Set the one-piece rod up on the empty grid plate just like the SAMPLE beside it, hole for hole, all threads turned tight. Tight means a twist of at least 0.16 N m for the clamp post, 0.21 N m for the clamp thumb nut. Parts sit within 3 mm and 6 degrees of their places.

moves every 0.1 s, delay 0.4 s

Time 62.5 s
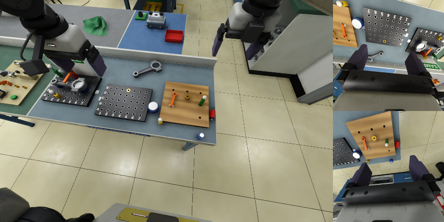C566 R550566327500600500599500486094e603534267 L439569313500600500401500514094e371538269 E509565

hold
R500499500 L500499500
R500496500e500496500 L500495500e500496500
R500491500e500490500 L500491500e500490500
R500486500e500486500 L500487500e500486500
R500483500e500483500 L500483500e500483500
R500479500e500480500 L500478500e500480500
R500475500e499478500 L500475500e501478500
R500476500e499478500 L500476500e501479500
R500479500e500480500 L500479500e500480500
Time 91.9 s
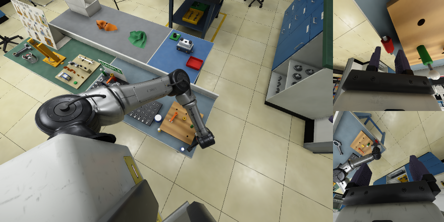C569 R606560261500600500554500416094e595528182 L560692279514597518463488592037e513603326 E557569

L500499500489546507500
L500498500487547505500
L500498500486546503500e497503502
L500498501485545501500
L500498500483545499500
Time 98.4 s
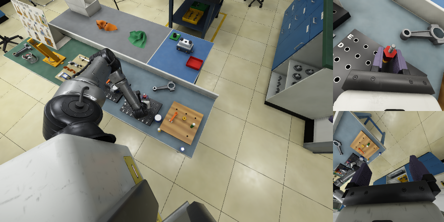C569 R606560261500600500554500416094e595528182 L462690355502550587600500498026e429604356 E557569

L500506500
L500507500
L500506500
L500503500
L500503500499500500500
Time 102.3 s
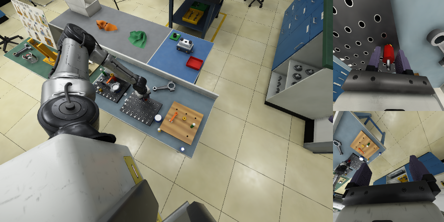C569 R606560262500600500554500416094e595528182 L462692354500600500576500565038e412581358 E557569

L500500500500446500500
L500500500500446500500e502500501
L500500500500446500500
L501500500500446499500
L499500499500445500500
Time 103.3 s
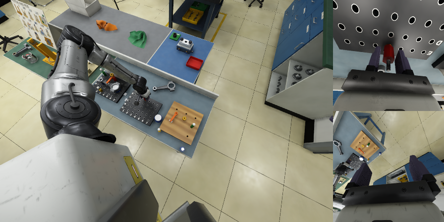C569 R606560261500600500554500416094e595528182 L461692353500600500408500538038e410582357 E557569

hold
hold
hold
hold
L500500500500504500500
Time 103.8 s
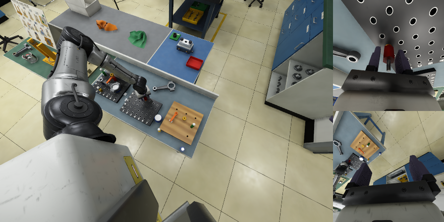C569 R606560261500600500554500416094e595528182 L461692353500600500412500453035e409583356 E557569

L500500500500524500500
L500500500500545500500e504497502
L500500500500555500500
L500500500500557500500
L500500500500557500500
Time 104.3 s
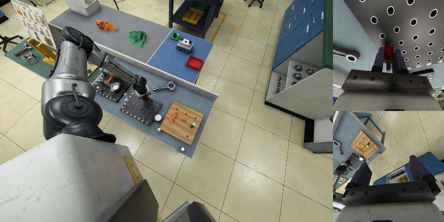C569 R606560261500600500554500416094e595528182 L461692353500600500411500454023e409583356 E557569

L500500500500558500500
L500500500500557500500
L500500500500557500500
L500500500501558500500
L500500500501558500500
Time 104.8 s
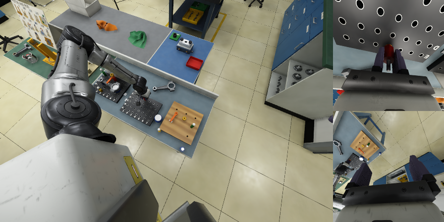C569 R606560261500600500554500416094e595528182 L461692353500600500412500547023e410582357 E557569

L500501500500558500500e504498502
L500501500500557500500
L500501500501557500500
L500501500500557500500
L500501500500557500500
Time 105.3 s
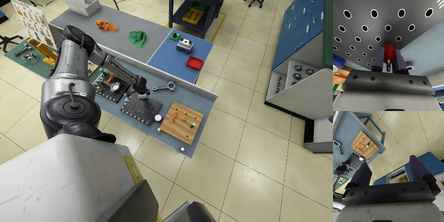C569 R606560261500600500554500416094e595528182 L461692353500600500500500600023e410582357 E557569

L500501500500558500500
L500501500500558500500e506497503
L500501500500558500500
L500501500500557500500
L500501500500557500500
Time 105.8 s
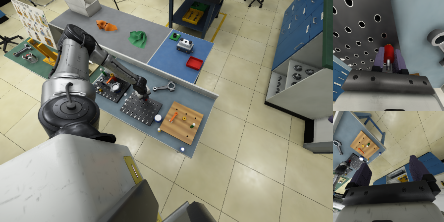C569 R603560260500600500554500416094e592527180 L459692352500600500588500547023e409580357 E557569

L500501500500558500500
L500501500500558500500
L500501500500557500500
L500501500500553500500
L500500500500534500500
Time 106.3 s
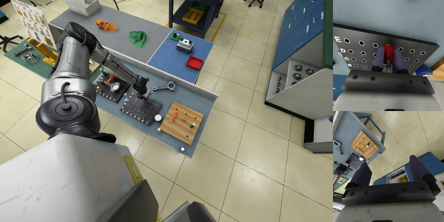C569 R606560261500600500554500416094e595528182 L461692353500600500584500445023e413580359 E557569

hold
L500500500500502500500
hold
L500500500500500500511
hold
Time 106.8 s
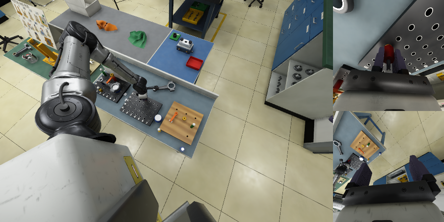C569 R606560261500600500554500416094e595528182 L461692353500600500506500400023e414579359 E557569

hold
hold
hold
hold
L500500500500496500500
L500500500500476500500
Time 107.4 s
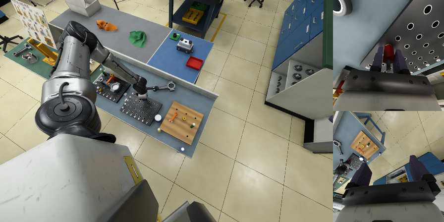C569 R606560261500600500554500416094e595528182 L461692353500600500504500400032e414579359 E557569

L500500500500454500500
L500500500500444500500
L500500500500442500500
L500500500500442500500
L500500500500442500500
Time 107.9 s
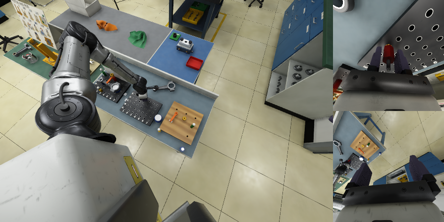C569 R606560261500600500554500416094e595528182 L461692353500600500519500402034e414580359 E557569

L500500500500442500500
L500500500500442500500
L500500500500442500500
L500500500500442500500
L500500500500442500500
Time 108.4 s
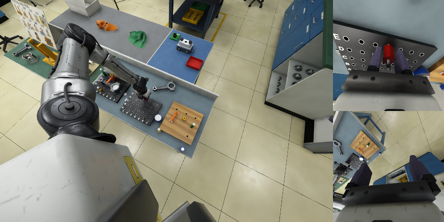C569 R606560261500600500554500416094e595528182 L461692353500600500595500470034e412581358 E557569

L500500500500442500500e501501500
L500500500500442500500
L501500500500441500500
L499500500500441500500
L500500500500442500500
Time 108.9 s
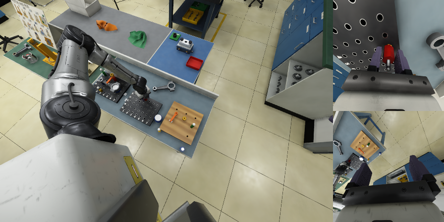C569 R606560261500600500554500416094e595528182 L461692353500600500571500571034e411582357 E557569

L500500500500442500500
L500500500500442500500
L500500500500442500500e502499501
L500500500500442500500
L501500501500442500500
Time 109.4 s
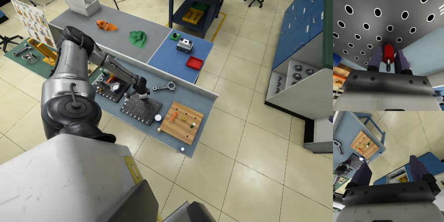C569 R606560261500600500554500416094e595528182 L461692353500600500470500595034e410582357 E557569

L499500500500442500500
L499500500500442500500
L500500500500446500466
L500500500500466500500
L501500500500488500500
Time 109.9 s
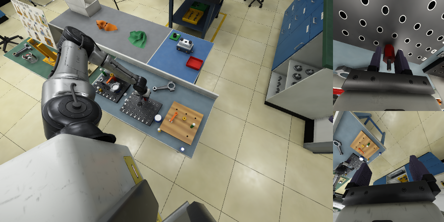C569 R606560261500600500554500416094e595528182 L462692353500600500401500517034e410583357 E557569

hold
hold
L500500500500500499500
L500500500500504499500
L500500500500523500500
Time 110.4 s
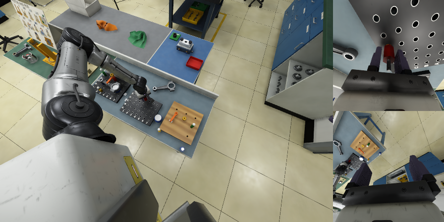C569 R606560261500600500554500416094e595528182 L461692354499600500416499446030e409583356 E557569

L500500500500543500500
L500500500500552500500
L500500500500554500500
L500500500500554500500
L500500500500554500500e504498502
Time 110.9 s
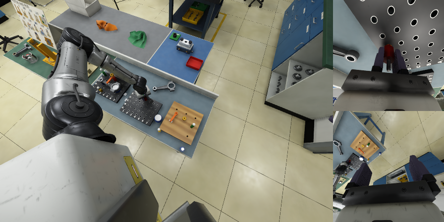C569 R606560261500600500554500416094e595528182 L461692353500600500409500459023e409583356 E557569

L500500500500554500500
L500500500500555500500
L500500500500555500500
L500500500500554500500
L500500500500554500500
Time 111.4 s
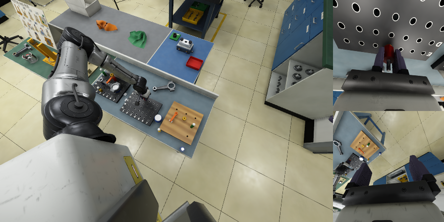C569 R606560261500600500554500416094e595528182 L461692353500600500416500554023e410583357 E557569

L500500500500554500500
L500500500500555500500
L500500500500555500500e504498502
L500500500500554500500
L500500501500554500500
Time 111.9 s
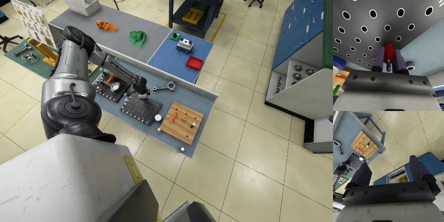C569 R606560261500600500554500416094e595528182 L461692353500600500502500600023e410582357 E557569

L500500501500554500500
L500500501500554500500
L500500501500555500500
L500500501500555500500e504497502
L500500501500554500500
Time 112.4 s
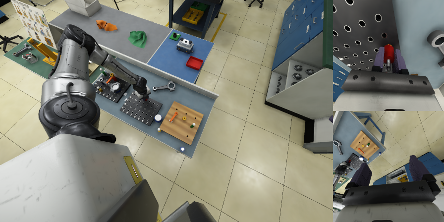C569 R606560261500600500554500416094e595528182 L461692353500600500586500550023e411581358 E557569

L500500501500554500500
L500500501500554500500
L501500501500554500500
L501500501500555500500
L501500500500551500500
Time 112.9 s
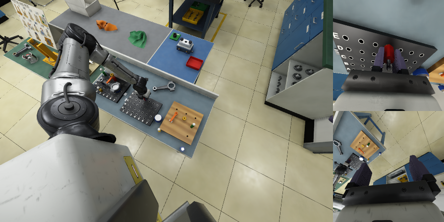C569 R606560261500600500554500416094e595528182 L461693353500600500588500453023e413581358 E557569

L501500500500532500500e504498502
L501500500500511500500
hold
hold
L501500500500500500511
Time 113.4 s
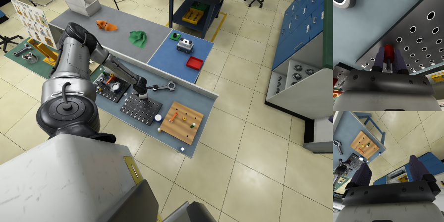C569 R606560261500600500554500416094e595528182 L461693353500600500508500400023e413580359 E557569

hold
hold
hold
hold
hold
L499500500500487500500
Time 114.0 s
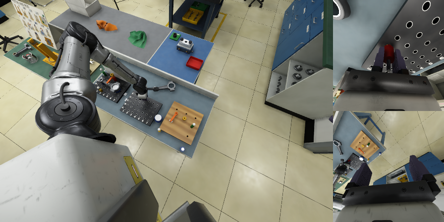C569 R606560261500600500554500416094e595528182 L461692353500600500498500400027e414580359 E557569

L499500500500464500500
L500500500500447500500
L500500500500442500500
L500500500500442500500
L500500500500442500500
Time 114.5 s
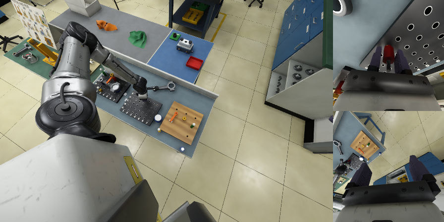C569 R606560261500600500554500416094e595528182 L461692353500600500513500401034e414580359 E557569

L500500500500442500500
L500500500500442500500e500500500
L500500500500442500500
L500500500500442500500
L499500500500442500500
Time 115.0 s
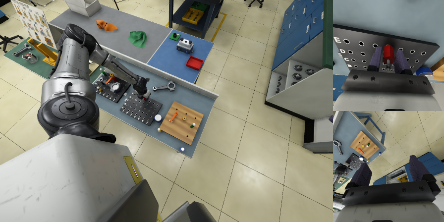C569 R606560261500600500554500416094e595528182 L461692353500600500593500464034e412581358 E557569

L500500500500442500500
L501500500500442500500
L500500500500442500500
L500500500500442500500
L500500500500442500500e500500500
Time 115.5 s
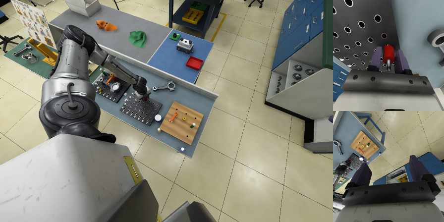C569 R606560261500600500554500416094e595528182 L461693353500600500575500566034e411582358 E557569

L500500500500441500500
L501500500500441500500
L499500500500442500500
L500500500500442500500
L500500500500442500500
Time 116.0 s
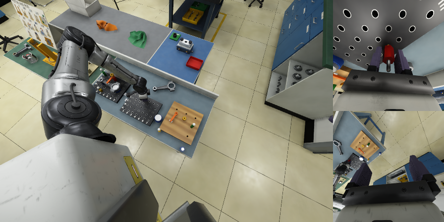C569 R606560261500600500554500416094e595528182 L461693353500600500476500597034e410583357 E557569

L500500500500442500500
L500500500500442499500e500500500
L500500500500441499500
L500500500500455500466
L500500500500478500500
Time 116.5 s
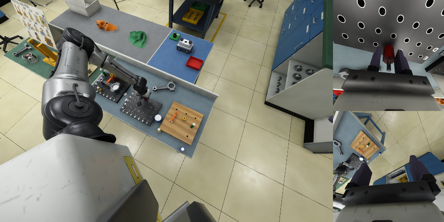C569 R606560261500600500554500416094e595528182 L461693353500600500403500523034e409584356 E557569

L500500500
L500500500500500500500
L500500500
hold
hold
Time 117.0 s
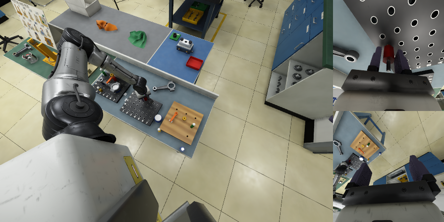C569 R606560261500600500554500416094e595528182 L461693353500600500413500451034e409584356 E557569

hold
L500500500500513500500
L500500500500536500500
L500500500500552500500
L500500500500557500500
L500500500500557500500e504498502
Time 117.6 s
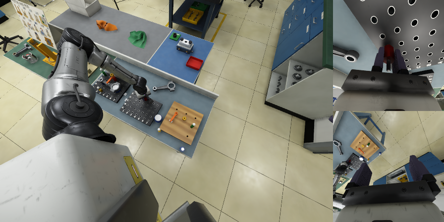C569 R606560261500600500554500416094e595528182 L461693353500600500411500454023e409584356 E557569

L500500500500558500500
L500500500500558500500
L500500500500557500500
L500500500500558500500
L500500500500558500500
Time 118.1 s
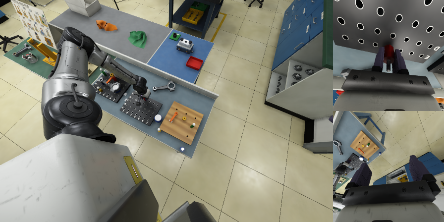C569 R606560261500600500554500416094e595528182 L461693353500600500412500547023e410583357 E557569

L500500500500558500500
L500500500501558500500e504498502
L500500500501557500500
L500500500500557500500
L500500501500558500500
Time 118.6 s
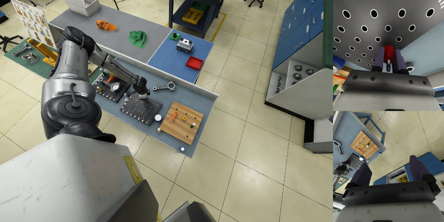C569 R606560261500600500554500416094e595528182 L461693353500600500500500600023e410583357 E557569

L500500501500558500500
L500500501500558500500
L500500501500558500500
L500500501500558500500e504497502
L500500501500558500500
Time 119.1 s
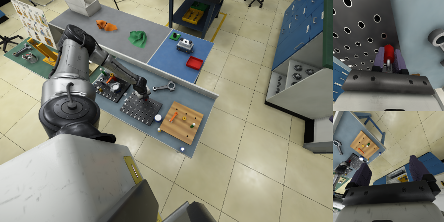C569 R606560261500600500554500416094e595528182 L461693353500600500588500547023e411582358 E557569

L500500501500557500500
L500500501500558500500
L500500500500558500500
L501500500500558500500
L501500500500545500500e504498502
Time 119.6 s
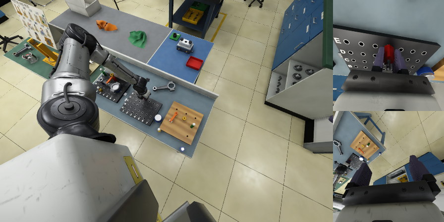C569 R606560261500600500554500416094e595528182 L461693353500600500583500444023e413581358 E557569

L501500500500522500500
hold
hold
L500500500500500500511
hold
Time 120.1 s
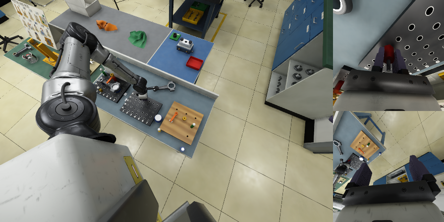C569 R606560261500600500554500416094e595528182 L461693353500600500504500400023e414580359 E557569

hold
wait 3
L500500500500496500500
L500500500500475500500
L500500500500454500500
L500500500500444500500
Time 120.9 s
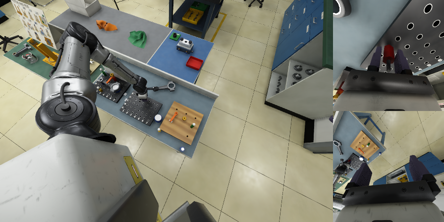C569 R606560261500600500554500416094e595528182 L461693353500600500502500400034e414580359 E557569

L500500500500442500500
L500500500500442500500
L500500500500442500500e500500500
L500500500500442500500
L501500500500442500500
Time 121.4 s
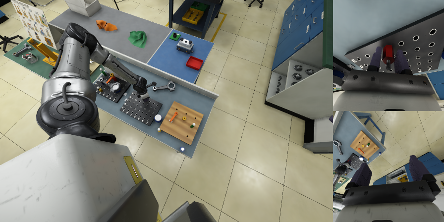C569 R606560261500600500554500416094e595528182 L461693353500600500556500417034e413581358 E557569

L499500500500442500500
L499500500500442500500
L500500500500442500500
L501500500500441500500
L500500500500441500500
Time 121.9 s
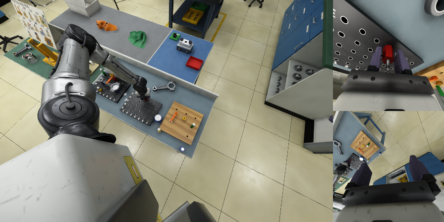C569 R606560261500600500554500416094e595528182 L462693353500600500599500511034e412582358 E557569

L499500500500442500500
L500500500500442500500e502499501
L500500500500442500500
L501500501500442500500
L499500500500442500500
